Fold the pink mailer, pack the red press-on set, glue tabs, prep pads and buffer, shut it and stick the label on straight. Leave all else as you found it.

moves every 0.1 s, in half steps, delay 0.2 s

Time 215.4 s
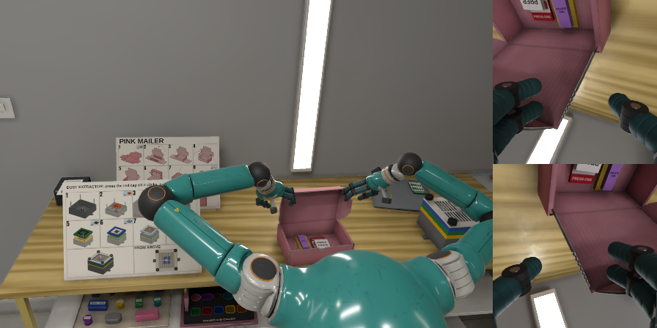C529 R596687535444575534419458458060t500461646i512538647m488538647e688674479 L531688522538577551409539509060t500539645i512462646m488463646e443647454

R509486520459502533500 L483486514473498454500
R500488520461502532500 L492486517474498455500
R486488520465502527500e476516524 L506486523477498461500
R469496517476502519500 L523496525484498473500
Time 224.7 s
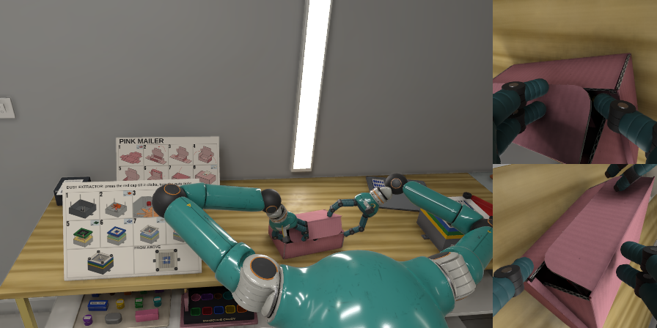C529 R584709525425566494435429528076t500453646i512548646m488546647e685686481 L545716510539586532408539507042t500526643i512467646m488466646e452651468

L499508507486478514500m500503501
L497508506490486510500t500508502
Lt500509502m500504500
Lt500510502
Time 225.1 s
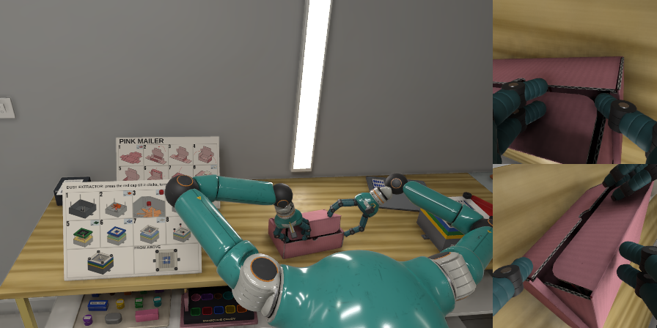C529 R584709525425566494435429528077t500453646i512547646m488547647e685686481 L545717511527592529405530493043t500527644i512468647m488466647e458648472

Lt500511502
L496508501499498501500t500512502m500504499
Lt500513502
Lt500513502
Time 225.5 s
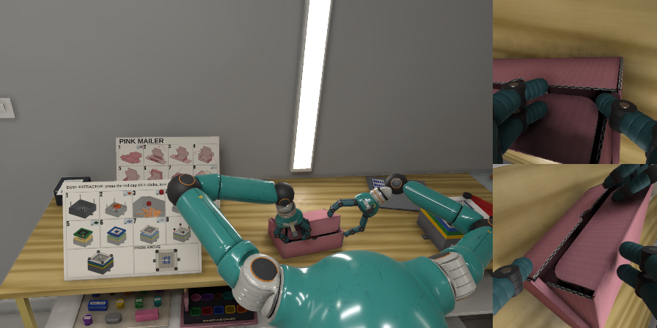C529 R584709525425566494436429528077t500453646i512547646m488547647e685686481 L545716511526592529405529492043t500528645i512468647m488468647e459648473

Lt500513502m500503500
R497502503 Lt500513502
Lt500514502
R499500501
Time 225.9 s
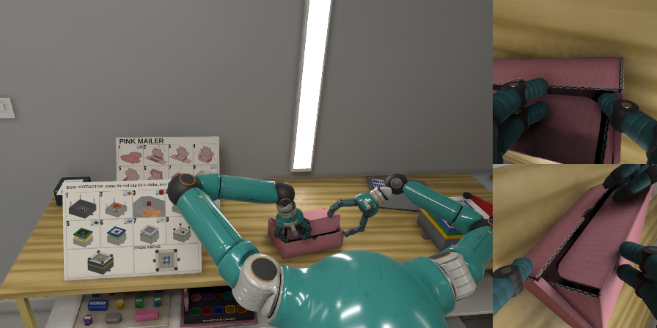C529 R584709525425566494436429528077t500453646i512547646m488547647e685686481 L545716511526592529405529492044t500530645i512468647m488469646e459648473

Lt500514502
R500504500 L493512502499500504500t500515501m500501500
R500512500 L494514503494500511500m500500501
R500520500 L497514503493500518500t500515501
R500522497m500499500 L499516501492500523500m500499501
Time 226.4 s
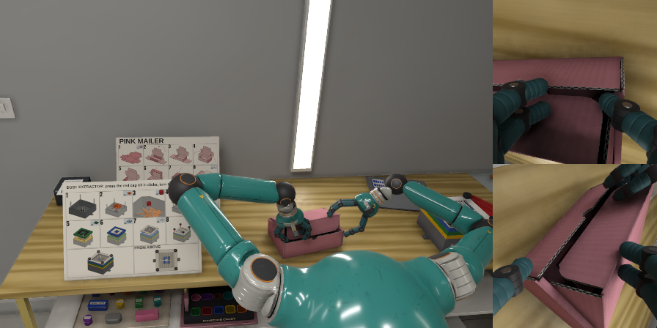C529 R584710525425566494436429528077t500453646i512547646m488547647e685686481 L545716511524593529404527492045t500531645i512468647m488470646e460648473

R500520497 L497516500492500523500t500513501m500498500
R500520497 L496514499493500521500m500497500
R499518499m500496500 L493512499493500516500m500497500
Ri500496501m500494500 Lm500497500
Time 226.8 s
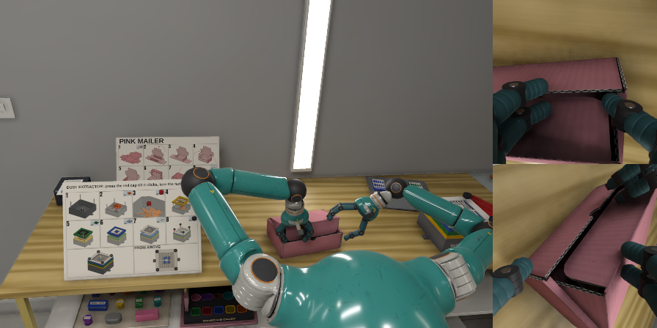C529 R585713524424565494436428528080t500453646i512550646m488551646e686688480 L546718511507597524401510492048t500534645i512468647m488470647e470645480

Ri500494501m500492500 L493508499m500499500
Ri500493501m500491501 Lt500511501
Ri500492501m500490501
Rm500489501 L494502497t500507501i500501500m500501500
R501512501i500491500m500489500 L496494496t500498500i500504500m500503500
R501514501498500493500i500497500m500495500 L498488487t500499500i500500499m500501500e498484493
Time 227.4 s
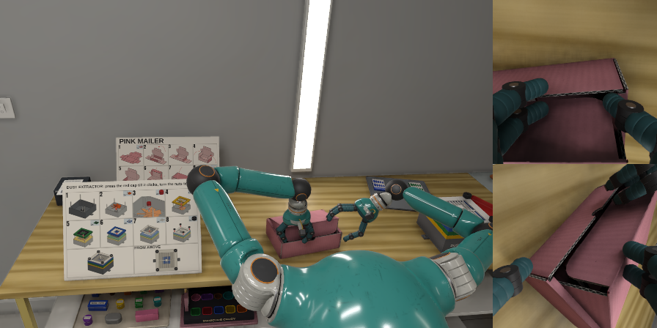C529 R584714524424564494437427527080t500453646i512550647m488551646e686688480 L546718511505597522401506492049t500534646i512469647m488468647e471645480

R501512499497498489500t500504500i500497500m500496500 L497484475i500499500m500499500
R506510497496496482500i500499500 L494478466t500497500i500502500m500502500
R506512497494496472500t500505499i500496500m500495500 L485464466t500492498i500508499m500507499
R504514499494494466500t500503500 L474450469t500485496i500515497m500514497
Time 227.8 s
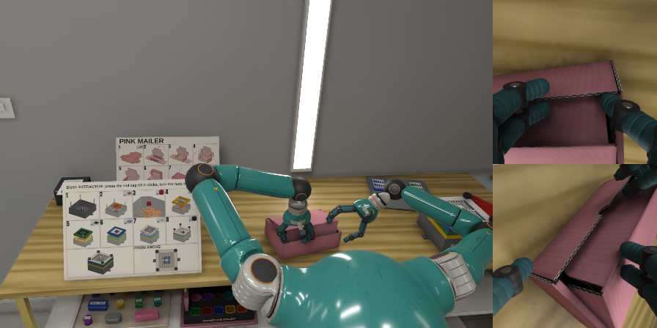C529 R585715524427568492433431527077t500454646i512548647m488550646e685688480 L545716508505597522401507492044t500530645i512469646m488469647e471643479

R503516500494494466500 L463440472t500481493i500519495m500519495
R501514499495494468500t500504500i500494500m500491500 L463442478t500482493i500517495m500517495
R500514500495494470500t500504500 L464452482t500508504i500495503m500495503
R499514501497494475500i500496500 L474466489m500490504
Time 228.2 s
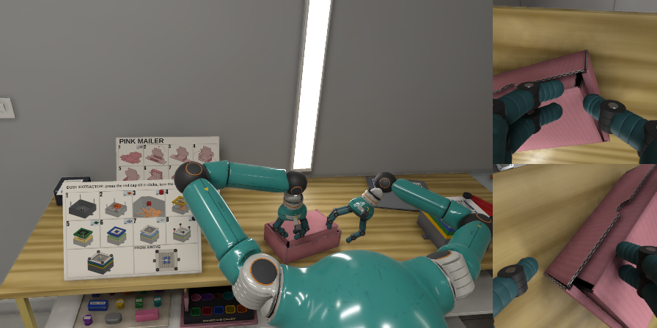C529 R586718523447583486416451525069t500459646i512543646m488547646e677684488 L538703501505597522401507492005t500509639i512488642m488487642e463637471

R500514500497494480500t500505499i500495500m500491500 L489484494
R500512500498496487500t500506499i500494500m500490500 L499498499i500495501
R500512500t500498500i500499500m500495500e496492504
R501514499m500494501e499496501
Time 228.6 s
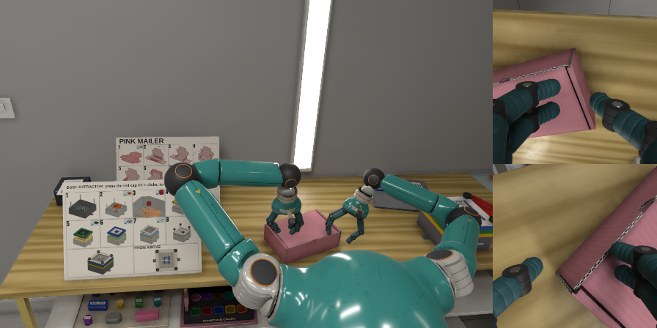C529 R586721523459590482410463522060t500463645i512538646m488544646e672683493 L535699499504598522401506492027t500523645i512479647m488478646e459636467

Rm500494501
Ri500502500m500492501
R500512500m500491501
R500512500496500496500m500490501
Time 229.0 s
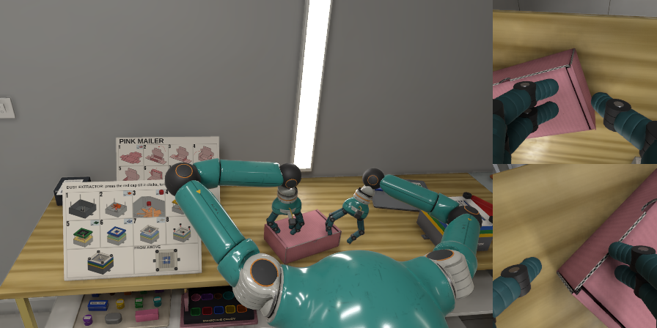C529 R586721523459590483410463521063t500461645i512538646m488544646e672682493 L535699499504598522401506492029t500524645i512477647m488478646e460636467

Rm500489501
Rm500489501
Rm500488501
R501510499m500487501 L499498504501498499500t500499500i500501500
R501492499 L483482517507488493500e483494478
R501470499m500486500 L468466530511474486500e466494461
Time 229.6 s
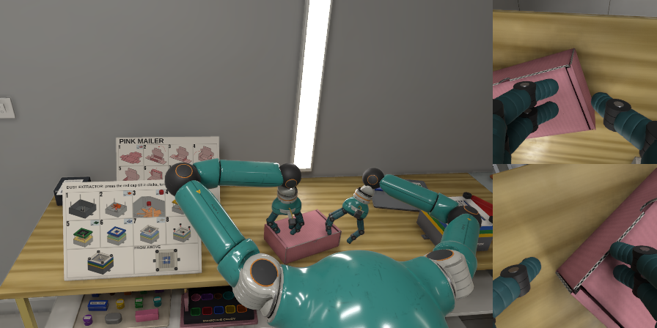C529 R586721523459590483410463521063t500460645i512539646m488543646e672682493 L535699499504598522401506492029t500524645i512477647m488478646e460636467

R501448501 L457454539515464479500
R506438503t500504500i500496500m500493499 L452448543520460477500
R520438503t500512500i500488500m500493499 L451448544520458477500
R540440505t500512500i500488500m500494500 L451448544518458476500
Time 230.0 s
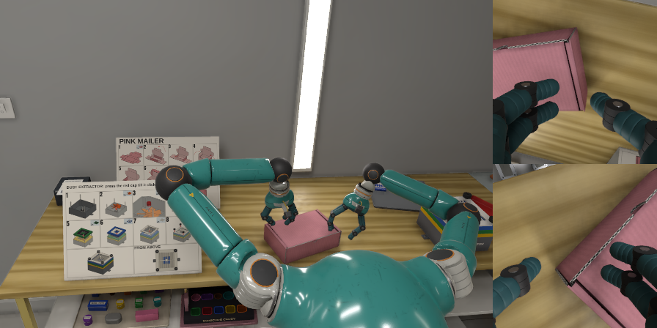C529 R586715523461590482409465522057t500460645i512539646m488530647e671679494 L529693505509595530404517476028t500523645i512478647m488478646e453636460

R562460508t500512500i500488500 L450448546518458476500
R578482509t500504499i500497499m500495499 L451448544520458477500
R576498508t500514496i500489498m500488497 L453448546520456477500
R559500505t500503500i500498500m500498500 L453450546520458477500
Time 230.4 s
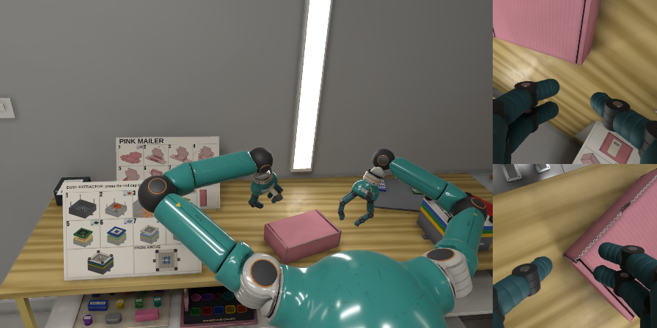C529 R597702524461590482409465522034t500474645i512526647m488524647e677673489 L517679517514586549424541449028t500523645i512478647m488478646e444638449

R533502504t500511497i500491498m500493498 L451448547520458477500e490496476
R510500501t500495502i500502501m500506501 L453448546520458477500
Ri500502501 L453448546520458477500
L453450546521458476500
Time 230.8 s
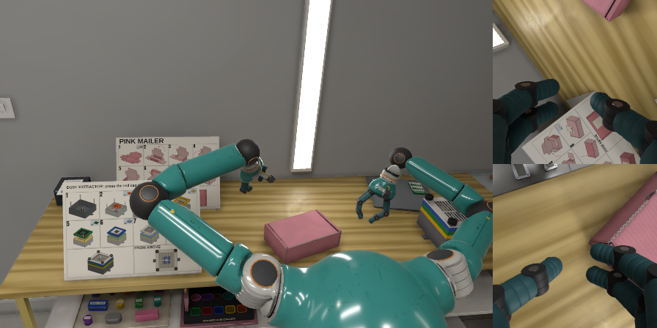C529 R607702525461590482409465522021t500481644i512521646m488518645e681672485 L508669526511577563448558437028t500523645i512478647m488478646e442638445

Rm500503501 L453450546521458476500
L454450544520458477500
L460454542517462480500
L465460536514468483500
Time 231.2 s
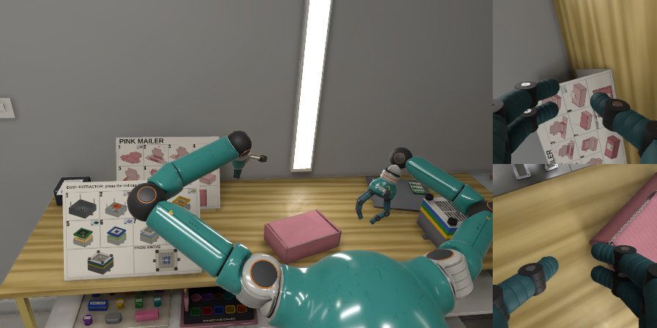C529 R607702525461590482409465522029t500476645i512523646m488522646e681672485 L497658536502565576481575436028t500523645i512478647m488478646e442638443

L479476521510480490500
hold
hold
hold
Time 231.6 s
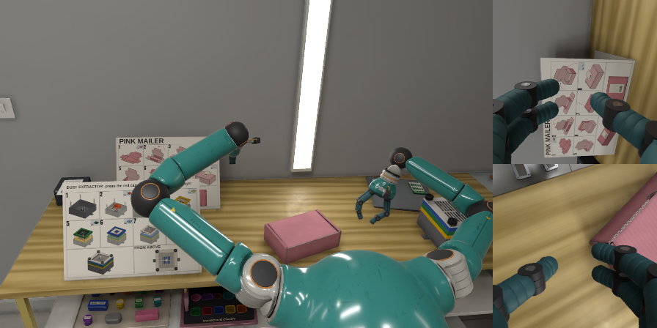C529 R607702525461590482409465522030t500476645i512523647m488523646e681672486 L490649544491558581506582443028t500523645i512478647m488478646e443637446

hold
B500501500
B501504500
B501507500
B501510500
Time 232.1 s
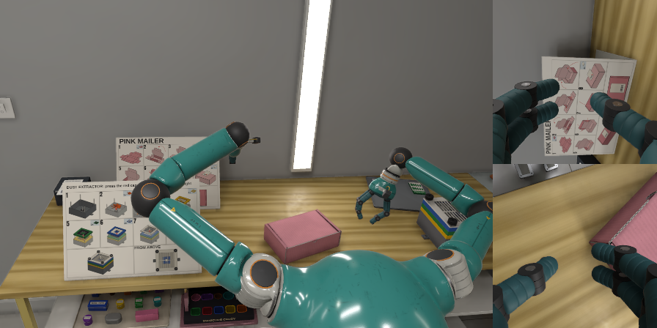C529 R607702525461590482409465522030t500476645i512523647m488523646e681672486 L490649544491558581505582443028t500523645i512478647m488478646e443637446

B501513500
R500500500 B501515500
B501517500
B502520500
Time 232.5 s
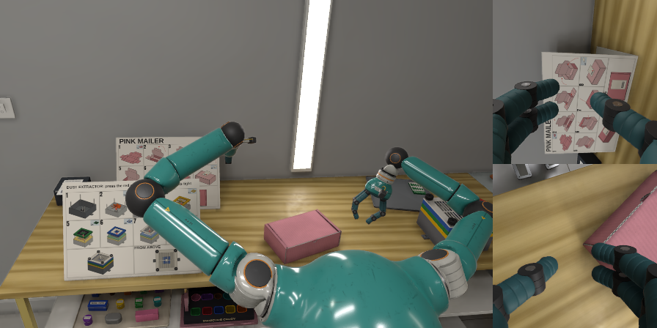C529 R602702525461590482409465522030t500476645i512523647m488523646e675672485 L485649544491558581505582443028t500523645i512478647m488478646e437637446

B502523500
B502525500
B502527500
B503529500
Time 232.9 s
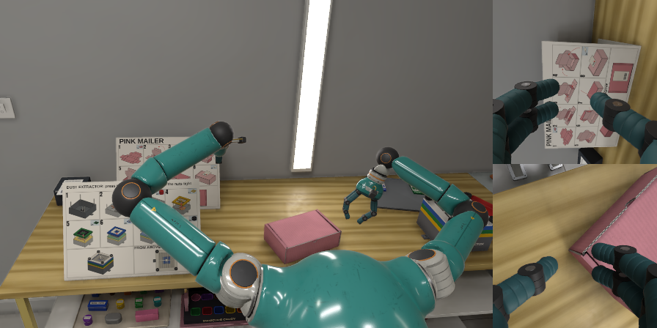C529 R594702525461590482409465522030t500476645i512523647m488523646e669672485 L477649543491558581505582443028t500523645i512478647m488478646e430637446

B503531500
B503533500
B503534500
B503536501
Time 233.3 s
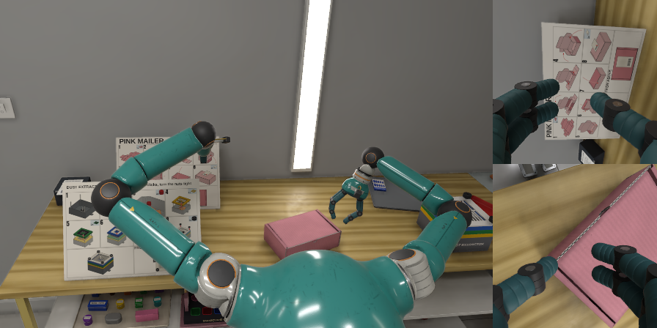C529 R582702525461590482409465522030t500476645i512523647m488523646e656672485 L464649543491558581505582443028t500523645i512478647m488478646e418637445

B503537501
B503538500
B503538500
L500500500 B503539500
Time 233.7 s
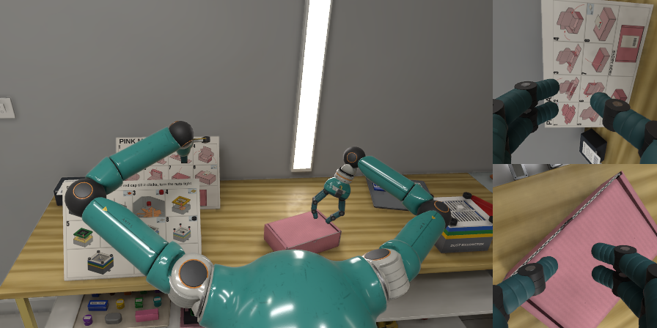C529 R566702524461590482409465522030t500476645i512523647m488523646e640672485 L448649543490558581505582443028t500523645i512478647m488478646e402637445

B503539500
B504539500
B504540500
B503540500
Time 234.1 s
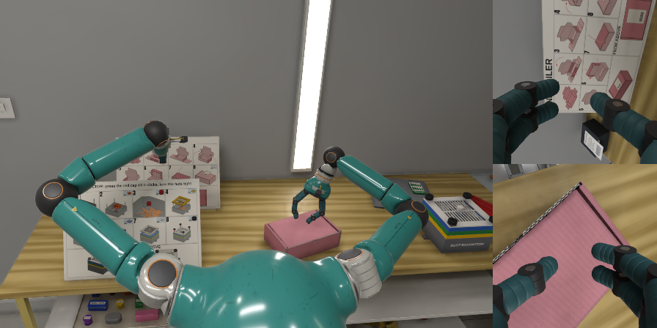C529 R547702523461590482409465522030t500476645i512523647m488523646e619672484 L429649542491558581505582443028t500523645i512478647m488478646e381637444

B503539500
B503538500
B503537500
B503536500
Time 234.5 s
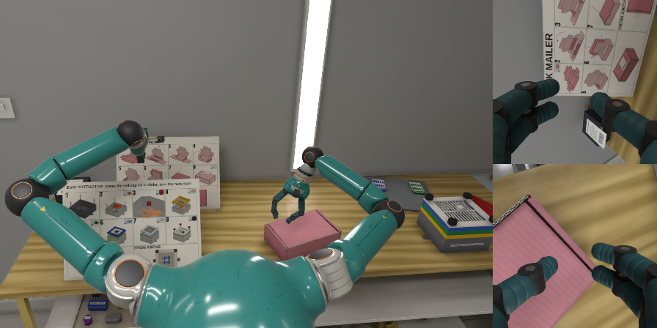C529 R531702523461590482409465522030t500476645i512523647m488523646e606672484 L414649541491558581506582443028t500523645i512478647m488478646e367637444

B503535500
B503534500
B503532500
B503530500
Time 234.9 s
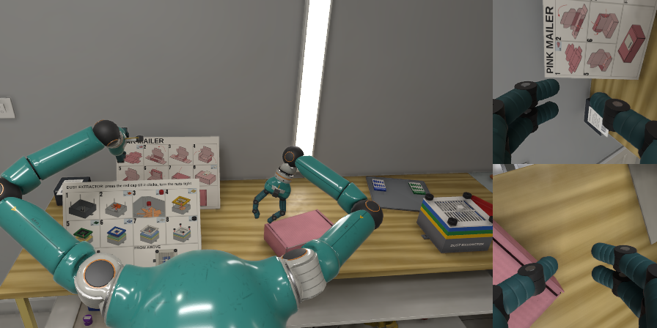C529 R515702523461590482409465522030t500476645i512523647m488523646e590672483 L398649541491558581506582443028t500523645i512478647m488478646e351637443

B503528500
B502527500
B502524500
B502522500
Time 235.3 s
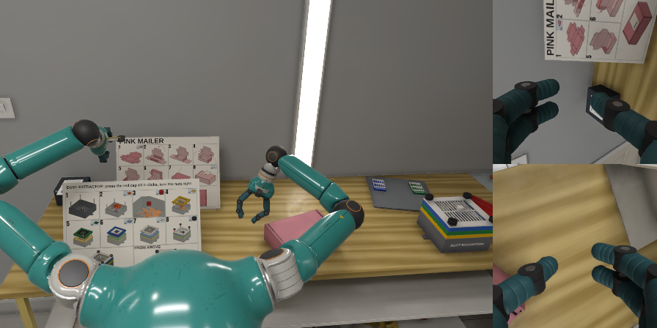C529 R500702522461590482409465522030t500476645i512523647m488523646e573672483 L383649541491558581506582443028t500523645i512478647m488478646e335637443

B502519500
B501517500
B501514500
B501512500
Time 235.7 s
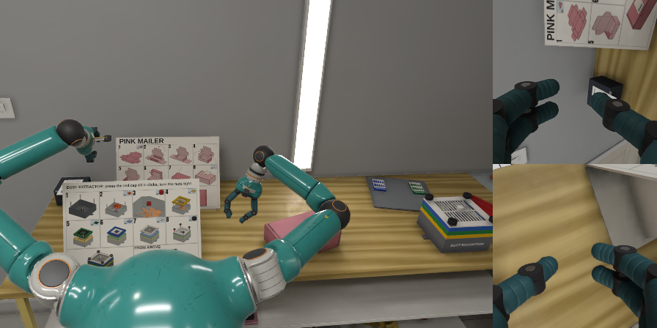C529 R492702522461590482409465522030t500476645i512523647m488523646e566672483 L374649540491558581506582443028t500523645i512478647m488478646e328637443

B501509500
B501506500
hold
hold
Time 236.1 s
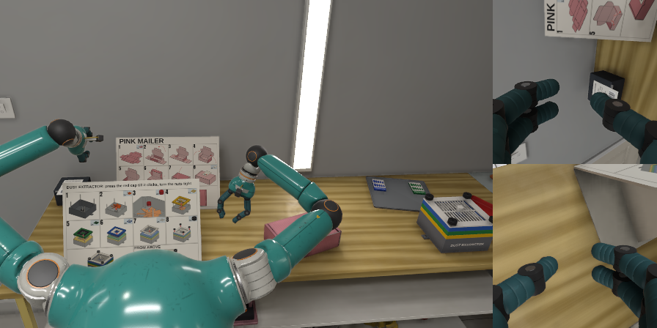C529 R486702522461590482409465522030t500476645i512523647m488523646e560672482 L369649540491558581506582443028t500523645i512478647m488478646e322637442

hold
L476514510
L449528520
L428540528
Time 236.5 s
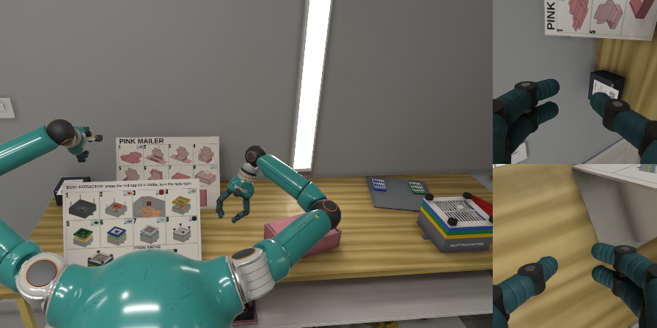C529 R486702522461590482409465522030t500476645i512523647m488523646e560672482 L368649541491557581505582443028t500523645i512478647m488478646e322638442

L420544531
L417546534
L417546534
L414548534
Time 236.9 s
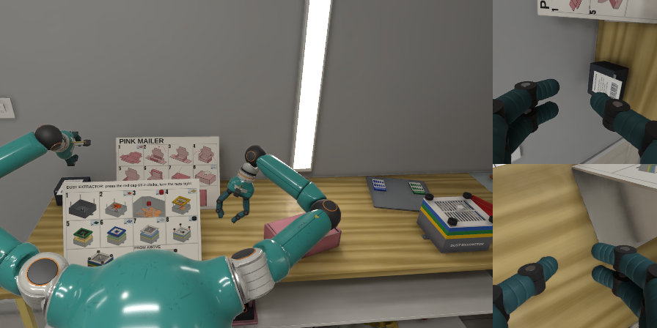C529 R486702522461590482409465522030t500476645i512523647m488523646e560672482 L352658547491558581506582443028t500523645i512478647m488478646e317644438

L417550534
L427560532e496512499
L441570529
L462582525
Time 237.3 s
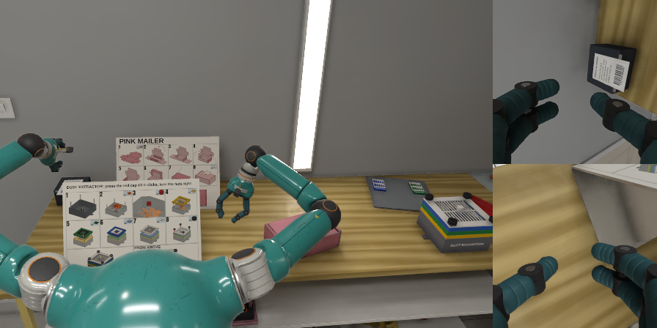C529 R486702522461590482409465522030t500476645i512523647m488523646e560672482 L334669555491558581506582442028t500523645i512478647m488478646e315647437

L480594520500498500500
L492600517
L497598517
L499600516
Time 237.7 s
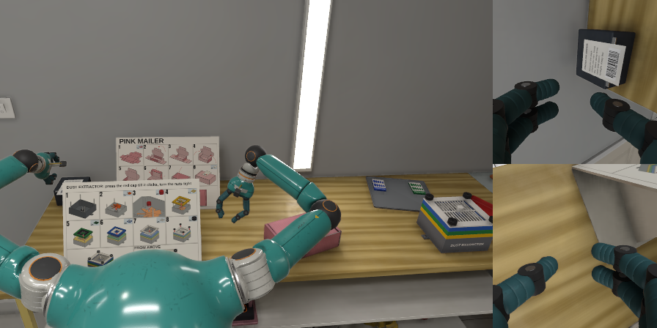C529 R486702522461590482409465522030t500476645i512523647m488523646e560672482 L327688560490558581506582442028t500523645i512478647m488478646e315652440

L500598514e506524528
L500588511
L499568510
L499540507
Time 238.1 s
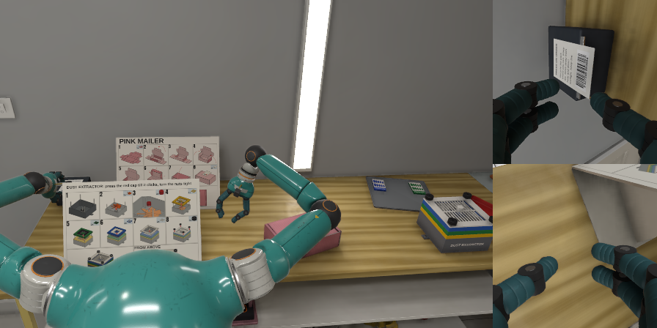C529 R486702522461590482409465522030t500476645i512523647m488523646e560672482 L327710563490558581506582443028t500523645i512478647m488478646e316658445

hold
hold
hold
L499500499
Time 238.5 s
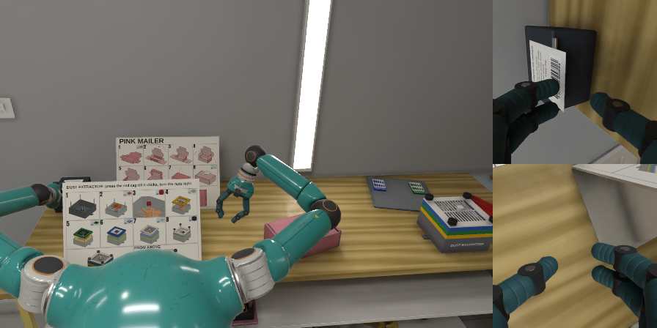C529 R486702522461590482409465522030t500476645i512523647m488523646e560672482 L327717564491558581507582443028t500523645i512478647m488478646e316660447

hold
L499504510
L495510528500502500500
L492514540
L493510538500502500500
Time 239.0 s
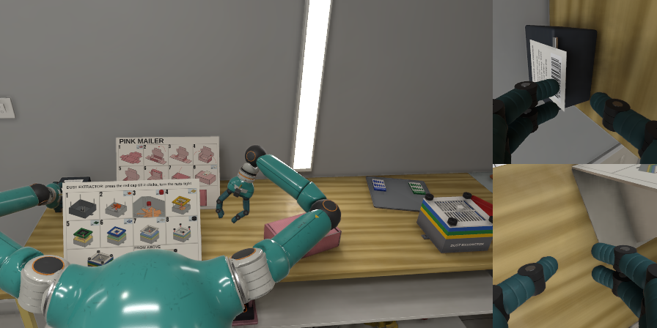C529 R486702522461590482409465522030t500476645i512523647m488523646e560672482 L326717566491558581506582443028t500523645i512478647m488478646e317661449

L496504533
L496500530
L497500523t500495500i500505500m500504500
L499500513
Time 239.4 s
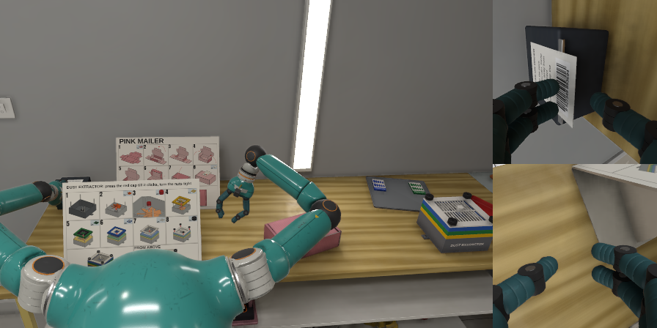C529 R486702522461590482409465522030t500476645i512523647m488523646e560672482 L325719573492558581506582442028t500523645i512478647m488478646e320663454

Lt500495500i500505500m500504500
Lt500495500i500505500m500504500
Lt500495500i500505500m500504500
Lt500495500i500505500m500504500
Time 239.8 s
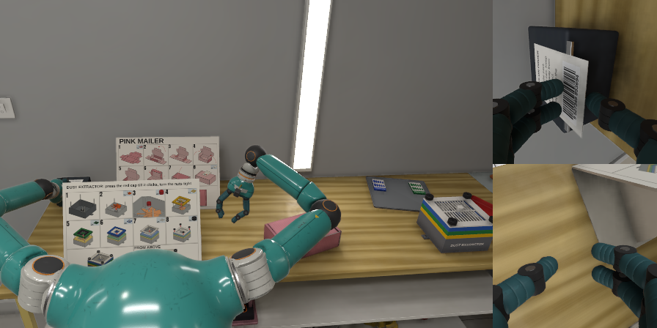C529 R486702522461590482409465522030t500476645i512523647m488523646e560672482 L325719576492558581506582442018t500517645i512483647m488481646e322663457

Lt500495500i500505500m500504500
Lt500495500i500505500m500504500
Lt500495500i500505500m500504500
Lt500495500i500505500m500505500
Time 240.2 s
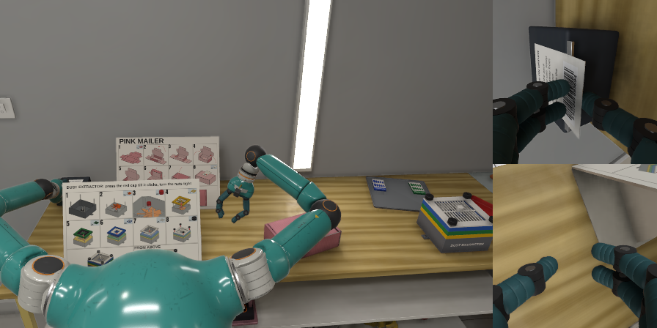C529 R486702522461590482409465522030t500476645i512523647m488523646e560672482 L325719576492558581506582443009t500512645i512488647m488485646e322663457

Lt500496500i500501500
Lm500505500
Lt500499499m500505500
Lt500495498i500506498m500502499
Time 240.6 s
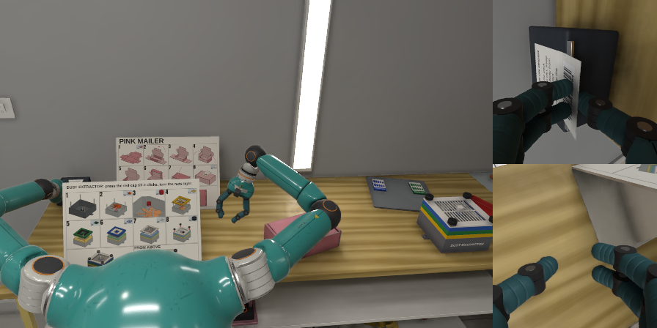C529 R486702522461590482409465522030t500476645i512523647m488523646e560672482 L325719576492558581506582443001t500508646i512491648m488490647e322663457

Lt500491496i500509497m500505498
Lt500487494i500511496m500507496
L501492501i500510496
L500476503
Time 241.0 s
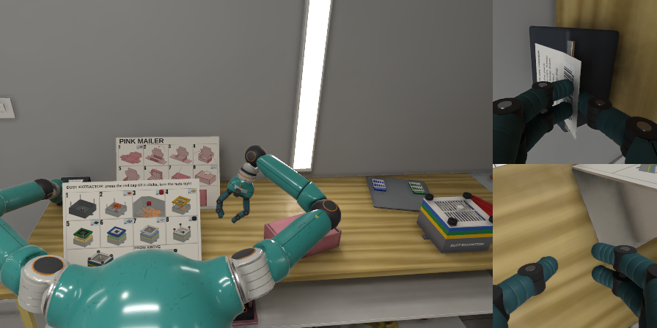C529 R486702522461590482409465522030t500476645i512523647m488523646e560672482 L325719576492558581506582443000t500508646i512491647m488491647e322663457

L500460503t500490495
L500450506i500510496e504476499
L500444508t500492496m500508497e509470503
L500438511e507476501
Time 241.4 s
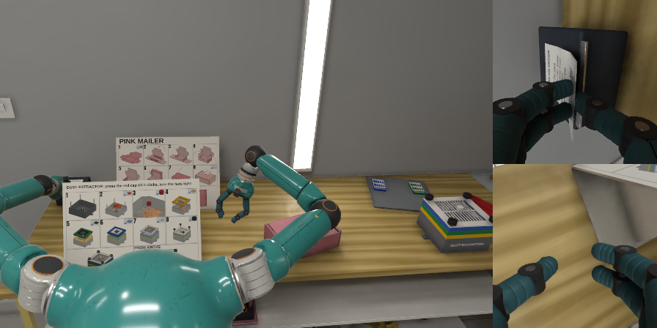C529 R486703522461590482409465522030t500476645i512523647m488523646e560672482 L325714577492558581506582443000t500505645i512492647m488492646e322661457

L500434500e500478492
L501430479
L514426463
L533422460
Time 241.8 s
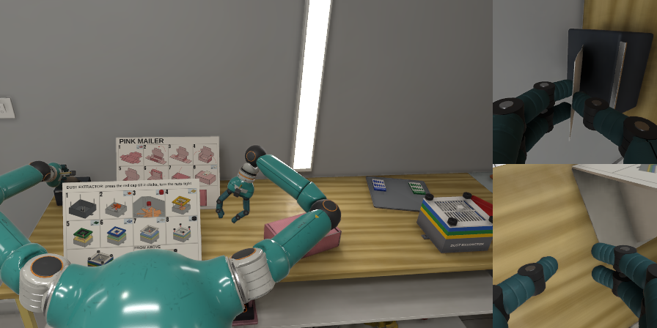C529 R486703522461590482409465522030t500476645i512523647m488523646e560672482 L325701578492558581506582443000t500505645i512492647m488492646e323656456

L548420465
L555422472
R507502510497508503500 L556420477e506468489
R520504528490520507500 L558420475e508466491
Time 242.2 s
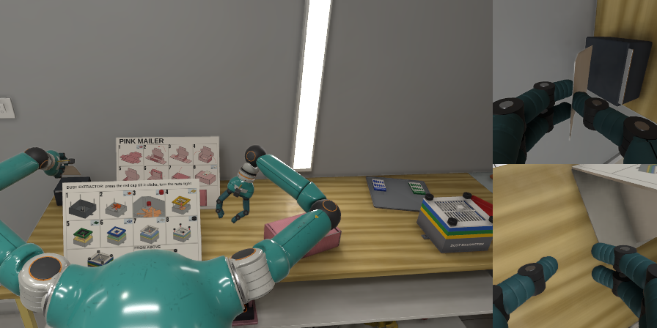C529 R486702522461590482409465522030t500476645i512523647m488523646e560672482 L331684570492558581506582443000t500505645i512492647m488492646e320650449

R533506546485534513500 L558420475e511468497
R540508559480544517500 L559422477
R545508566478548520500 L559420477
R545508566478550520500 L558420475
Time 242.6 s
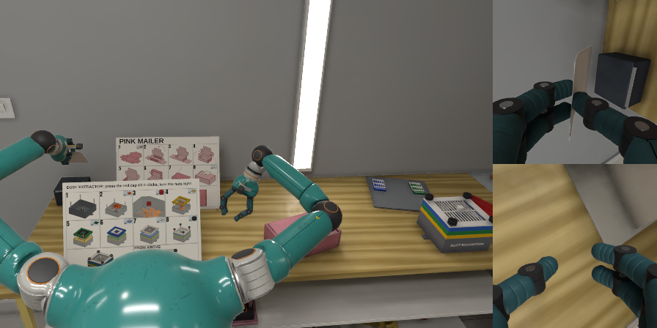C529 R490703528453587482415462537030t500476645i512523647m488523646e561673481 L343666564491558581505582443000t500505645i512492647m488492646e322643447

R545508566479550519500 L556420477500498500500
R545508566479550519500 L556420477
R545510566478550520500 L556420477e530460510
R543508565478550520500 L556420477e533464515
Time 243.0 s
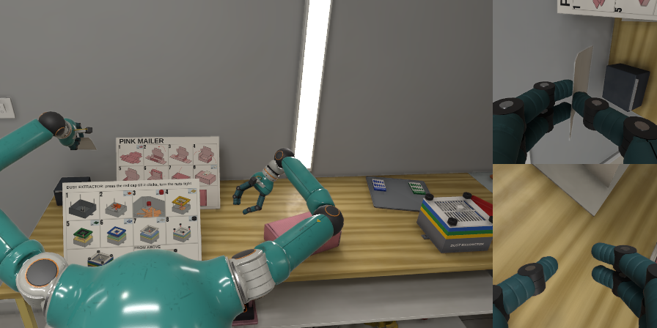C529 R500704544434574490445461574030t500476645i512523647m488523646e562677481 L358647558491557581506582443000t500505645i512492647m488492646e327635449

R539508560480546517500 L553424477t500493497m500509496e531474519
R533506552483538514500 L546436481e530478518
R522504535487526510500 L531456488e523484514
R510502515496512504500 L514480494e510494507
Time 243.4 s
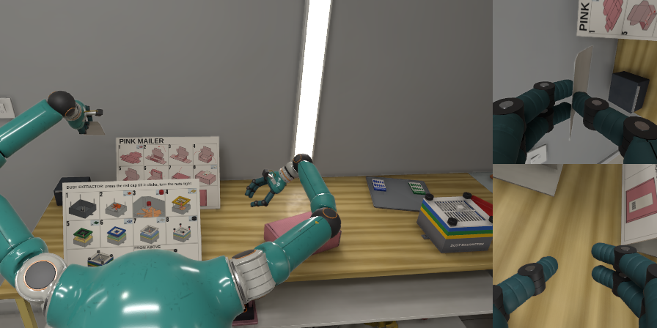C529 R508706557423564502476469592030t500476645i512523647m488523646e561680482 L368632554491558581506582443000t500505645i512492647m488492646e332630452

hold
L497502500
hold
hold
